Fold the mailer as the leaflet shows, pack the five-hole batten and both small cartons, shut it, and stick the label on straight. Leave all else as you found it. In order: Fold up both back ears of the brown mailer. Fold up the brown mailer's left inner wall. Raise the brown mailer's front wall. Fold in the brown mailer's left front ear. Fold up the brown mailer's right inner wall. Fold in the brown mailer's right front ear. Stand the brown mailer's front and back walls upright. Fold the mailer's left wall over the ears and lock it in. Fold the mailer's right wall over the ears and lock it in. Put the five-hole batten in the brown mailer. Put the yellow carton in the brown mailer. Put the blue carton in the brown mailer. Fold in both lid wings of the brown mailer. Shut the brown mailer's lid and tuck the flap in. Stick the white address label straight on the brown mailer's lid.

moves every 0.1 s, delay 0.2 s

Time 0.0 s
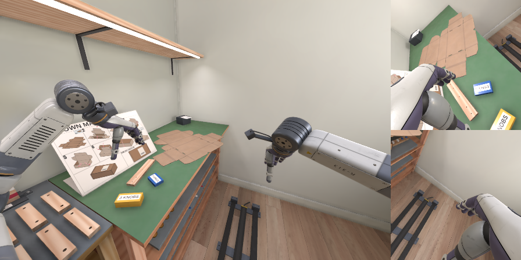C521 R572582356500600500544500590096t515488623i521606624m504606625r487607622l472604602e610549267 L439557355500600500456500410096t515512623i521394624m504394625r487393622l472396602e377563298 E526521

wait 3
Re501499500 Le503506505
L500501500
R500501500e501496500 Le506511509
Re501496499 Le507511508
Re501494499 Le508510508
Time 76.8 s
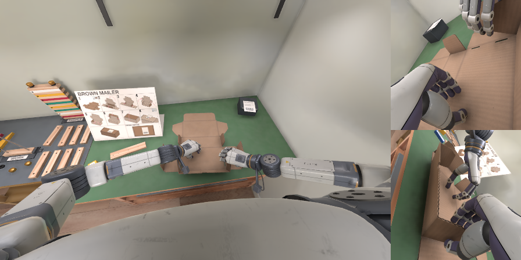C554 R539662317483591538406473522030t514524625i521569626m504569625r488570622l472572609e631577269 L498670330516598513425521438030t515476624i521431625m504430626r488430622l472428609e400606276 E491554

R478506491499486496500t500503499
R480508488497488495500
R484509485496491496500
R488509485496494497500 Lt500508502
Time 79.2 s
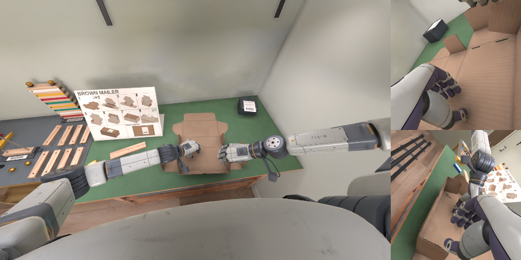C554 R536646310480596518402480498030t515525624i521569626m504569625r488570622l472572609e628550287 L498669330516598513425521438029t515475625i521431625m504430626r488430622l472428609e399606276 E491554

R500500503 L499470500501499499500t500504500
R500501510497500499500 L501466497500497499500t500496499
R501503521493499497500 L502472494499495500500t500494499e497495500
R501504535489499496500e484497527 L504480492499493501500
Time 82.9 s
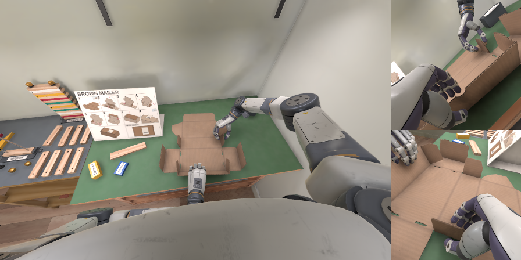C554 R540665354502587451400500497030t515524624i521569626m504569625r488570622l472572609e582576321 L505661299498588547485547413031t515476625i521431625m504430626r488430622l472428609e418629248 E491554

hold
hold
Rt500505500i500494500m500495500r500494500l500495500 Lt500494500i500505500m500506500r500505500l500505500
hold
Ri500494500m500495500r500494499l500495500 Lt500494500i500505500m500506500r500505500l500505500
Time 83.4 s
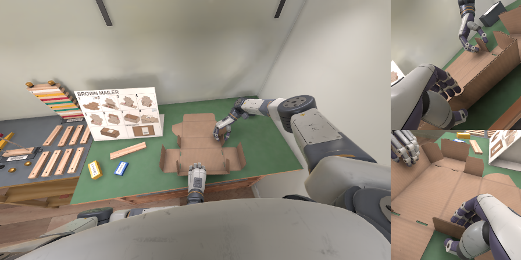C554 R539666353502587450400500497030t515524624i521569626m504569625r488570622l472572609e581577321 L504662300498588547485547413031t515476625i521431625m504430626r488430622l472428609e418629248 E491554

Rt500504500i500494500m500495500r500494499l500495500 Lt500495500i500505500m500506500r500505500l500505500
Ri500494500m500495500r500494500l500495500 Lt500495500i500505500m500506500r500505500l500505500
Rt500504500i500494500m500495500l500495500 Lt500495500i500505500m500506500r500505500l501505500
Rt500504500i500494500m500495500r500495500l500495500 Lt500495500i500505500m500506500r500505500l501505500
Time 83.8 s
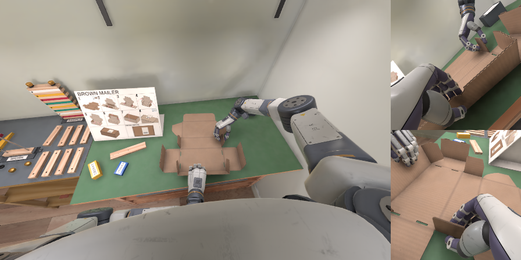C554 R540666353502587450400500497018t515530624i521562626m504563625r488563621l472565609e581577321 L504662300498588547485547413017t515469625i521437625m504438626r488436622l472434609e418629248 E491554

Rt500504500i500493500m500495500r500495500l500495500 Lt500495500i500505500m500506500r500505500l500505500
Rt499504500m500495500r500495500l501495500 Lt500494500i500506500m500506500r500505500l500505500
Rt499504500m500494500r500495500l501495500 Lt500494500i500506500r500505500l500505500
Rt500505500l500496500 Lt500491497i500505498m500502498r500507500l500507500
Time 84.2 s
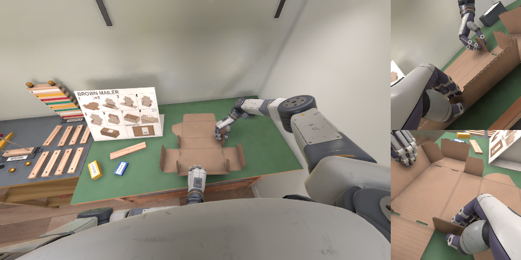C554 R540666353502587450400500497006t516535624i521554626m504557626r488556622l472559609e581577321 L504662300498588547485547413003t515463625i521444626m504446626r488443622l473441609e418629248 E491554

Rt502516494i499489496m500497498r500497499l500493500 Lt503474487i499513493m501506495
Rt504532484i498480491m501493495r501495498 Lt505461476i498521488m501511493
Rt506542474i498474486m501489493r501493497 Lt506459474i498524487m501512493r501507497
Rt506540475 Lt505461475m500513493
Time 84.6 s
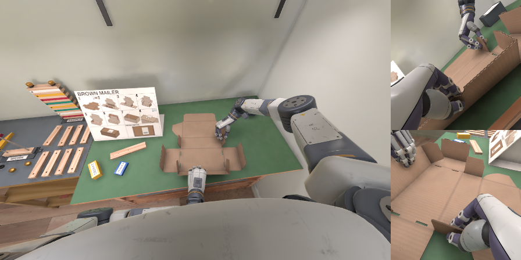C554 R540666353502587450400500497000t515537625i521551626m504552626r487553622l472553609e581577321 L504662300498588547485547413000t516459625i521445626m504448625r488450622l472448609e418629248 E491554

Rt506540476i496472485m501489494 Lr501507496
R500500500i497471484r501494497
Rt505539476
hold
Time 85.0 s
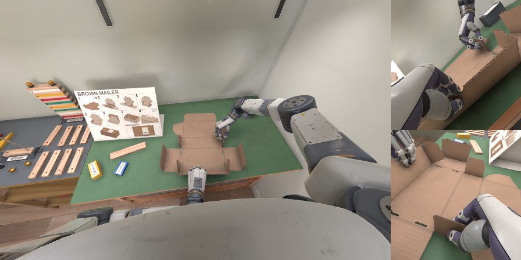C554 R539666353502587450400500497000t516540623i521551626m504552625r487551622l472549609e581577321 L505662300498588547485547413000t516458624i521446625m501448625r487451622l472449609e418629248 E491554

hold
R500500501
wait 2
R500500500
R500499499502501500500 Lt504462476i498525487
R500498497506501500500 L500501500
R500496495511500500500
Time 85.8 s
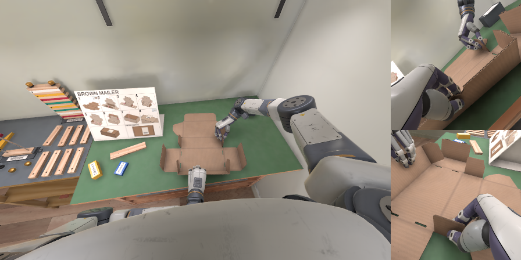C554 R539666353502587450400500497000t516540623i521551626m505552625r487551621l472549609e581577321 L505662300499588547485547413000t516458624i521446625m501448625r487451622l472449609e418628248 E491554

R500494493516500500500 L500501501498500500500
R501494491519500501500 L500500503495500499500
R501494489520500501500 L500499507490499499500
R500494489520500501500 L499499509486499500500
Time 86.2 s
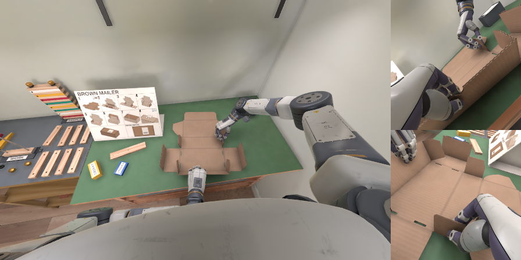C554 R539665352502592461400500497000t516540623i521551626m505552625r487551621l472549609e590571319 L505662300499588547485546413000t516458624i520446625m501448625r487451622l472449609e418628248 E491554

R500495489520500501500 L499498512482499500500
R500496488520500501500e525483485 L499499513480500500500e504496517
R500497487520499501500e521484486 L499500514479499499500e505496519
R499498487520499501500 L499501513480499499500
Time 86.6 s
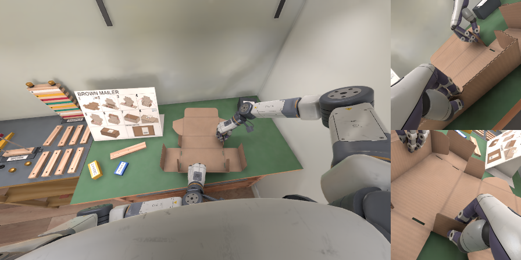C554 R539663350501599488400500498000t516540623i521551626m505551625r487551621l472549609e603563313 L505662302499595531485531406000t515458624i520446625m501449624r487451622l472449609e418628251 E491554

R500499486520499501500 L499501511483499499500
R500500485520500501500 L500502508488500500500
R500500485521500501500 L500502505493500500500
R499501485521500501500 L500502502t504461476i499523488m504513493
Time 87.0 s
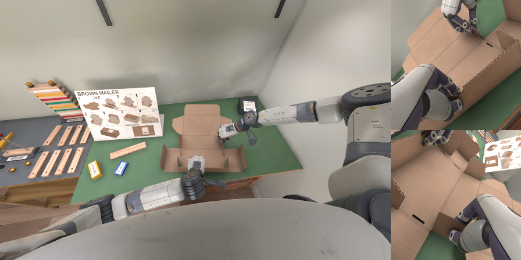C554 R540661346499598518400500497000t516540623i521551626m505551625r487550621l472549609e612556307 L504661306500600504485504401000t515459624i520447625m501449624r487450622l472449609e421626259 E491554

R499503486521499501500e500493501
R500505486521499500500e503505497
R501506486521500500500e511518488
R501508486521500500500e514527483
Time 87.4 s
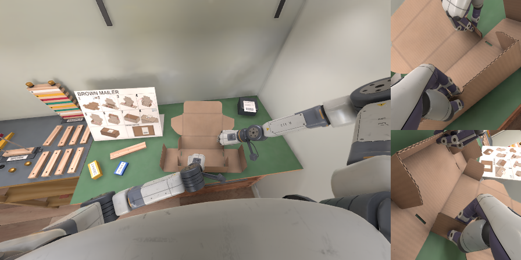C554 R539661342498591541400499497000t516540623i521551626m505551625r487550621l472549609e612552307 L504661306500600500485500401000t515459624i520447625m501449624r487451621l472450609e421626259 E491554

R501510486520500500500e514533480
R502511487519499500500t505539476r501494497e511531482
R502510490515499500500e507527485
R502510494511499500500e504521489
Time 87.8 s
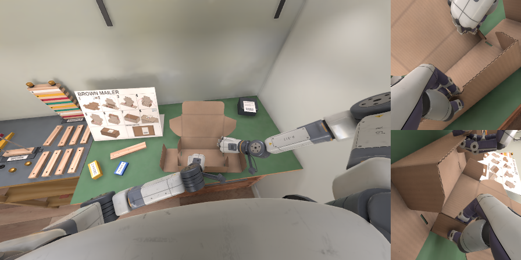C554 R539661339498576565400500498000t516540623i521551626m505551625r487550621l472549609e616560302 L504661307500600500485500401000t515459624i520447625m501449624r487451621l472449609e421626260 E491554

R501509497
R502508499502500500500
hold
hold
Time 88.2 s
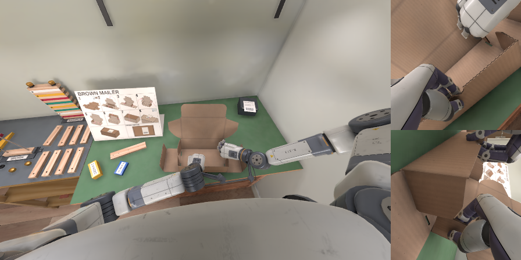C554 R539662336497564577400500497000t515540623i521551626m505551625r487550621l472549609e619567297 L504661307500600500485500401000t515459624i520447625m501449624r487451621l472449609e421626260 E491554

hold
R502508499
R503509496500501499500e501508496 Lt503461476i499524487r502507496
R504511493502502499500e502512493
R505512490503503500500e502515491
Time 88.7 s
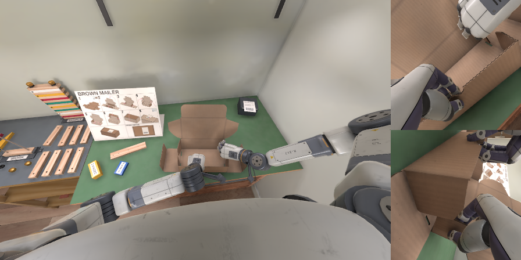C554 R539662336498563577400499497000t515540623i521551626m505551625r487550621l472549609e619568297 L504661307500600500485500401000t515459624i520447625m501449624r487451621l472449609e421626260 E491554

R505513490506502500500e501518490
R505512491508502500500i497471484m500491495e501520489
R504511494508501499500e500519490
R503510497506501499500e500515492
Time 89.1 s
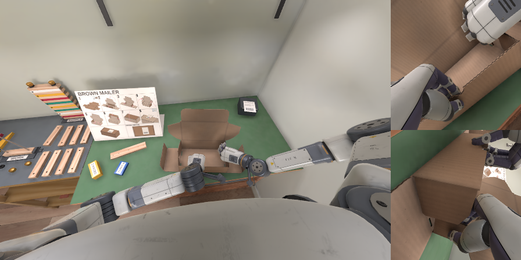C554 R540663333500557582400499500000t515540623i521551626m505551625r487551621l472549609e620572294 L505661307501600500485500401000t515459624i520447625m501449625r488450621l472449609e421626259 E491554

hold
R503508499500500500500
Lt503461476m504514492r501507496
hold
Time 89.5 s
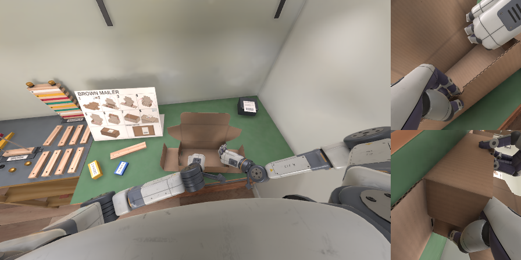C554 R540663332501549587400500501000t515540623i521551626m504551625r487551621l472549609e621577291 L505661307500600500485500401000t515459624i520447625m501449625r488450621l472449609e421626260 E491554

hold
R503508500496501499500
R503508500494501499500e502500497 Lt502461476m503513493
R504508500492501500500e503500495
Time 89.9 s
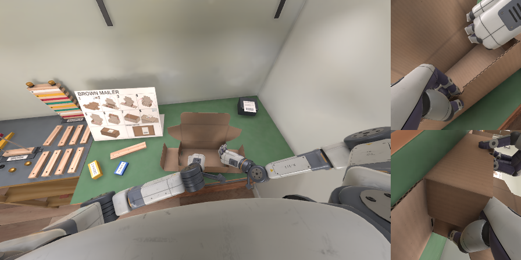C554 R541663332500549587400499501000t515540623i521551626m504551625r487551621l472549609e621577290 L505661307500600500485500401000t515459624i520447625m502449625r487450621l472449609e421626260 E491554

R505509499492501500500e504500494
R505510499495502500500 Lm504515492
R504510498500501499500
R504510498502501499500
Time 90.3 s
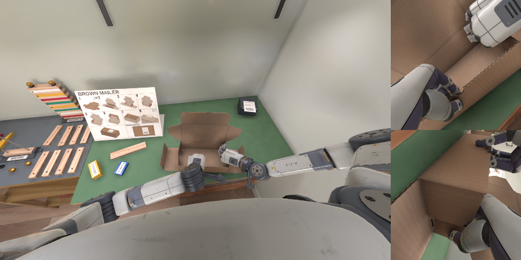C554 R541663332501555583400499502000t514540623i521551626m504551625r487551621l472549609e622576289 L505661307501600500485500401000t514459624i520447625m501449625r487450621l472449609e421626260 E491554

R504510498503500499500 Lm502512493
hold
Lm501511494
R503508500498501500500 Lm499509496
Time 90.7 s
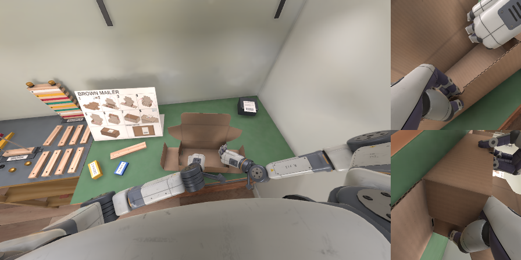C554 R541663332502550586400500502000t514540623i521551626m504551625r487551621l472549609e622578288 L505661307500600500485500401000t515459624i520447625m505448625r487450621l472449609e421626260 E491554

hold
hold
Rt507539476i497470483r502493497 Lt500479491i500513495m500505498r501504498
Lt501500500i500501500m502500500r500501500
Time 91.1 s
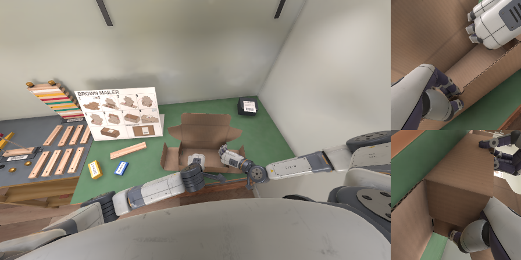C554 R541663332502550586400499503000t514540623i521551626m504551625r487551621l472549609e622578288 L505661307500600500485500401000t515459624i520447625m505448625r487450621l472449609e421626260 E491554

Lt500502500i499498500m502498500r500498500l500498500
Lt500503500i499496500m501496500r500496500l500495500
Lt499509500i500489500m500489500r498485500l500485500
Lt500519500i500483500m500484500r500480500l500482500
Lt500515500i500486500m499486500r501485500
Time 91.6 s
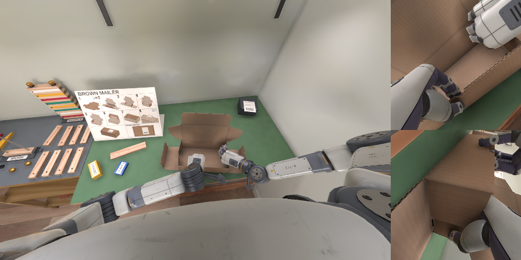C554 R541663332502550586400499503000t515540623i521551626m504551625r488551621l472549609e622578288 L504661307500600500485500401002t515462624i520445625m507446625r487448621l472447609e421626259 E491554

Lt500508500m498492500r501492500l501490500
Li501498500m498497500
Lr500499500
Ll500499500
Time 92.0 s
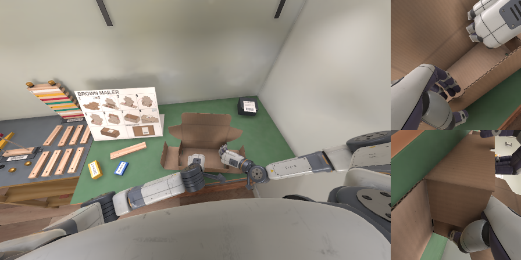C554 R541663332502550586400499503000t515540623i521551626m504551625r488551621l472549609e622578288 L504661307500600500485500401035t515478624i520428625m505429625r487429621l472429609e421626259 E491554

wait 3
L500499501
L500495501
L500487501
Rt508539476m501492496r501494497 L500476501
L496471502500504500500
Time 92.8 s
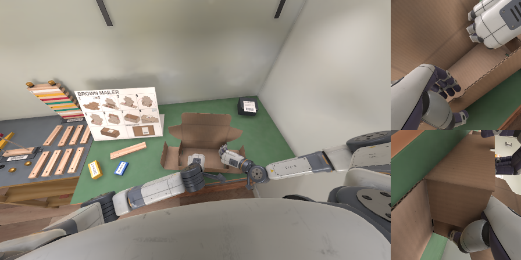C554 R541663332502550586400499503000t515540623i521551626m504551625r488551621l472549609e622578288 L504660307500600500485500401035t515479624i521428625m504428626r487428622l473426609e421626260 E491554

L489473504501510500500e481489512
L479481506502516500500e463483510
L472488507503522499500e449476506
L467493508503526498500
